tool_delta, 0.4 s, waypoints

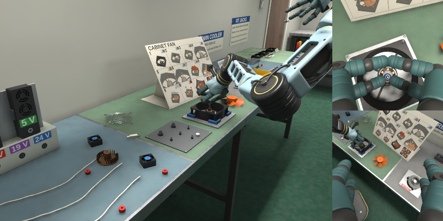R 558 75 1208, -80 60 3, -2 -9 100, 112, tips 19 -66 131, 19 66 131, -19 66 131, -19 -66 131. L 169 393 1035, -32 79 52, 85 0 53, 0, tips 19 7 108, 19 -6 108, -19 -10 110, -19 11 110. Base. Camera 462, 0 39 92, 100 0 0

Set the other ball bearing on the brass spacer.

R500500501 L491500510500500500501t500500500i500499500m500504497r500496498 B500500500
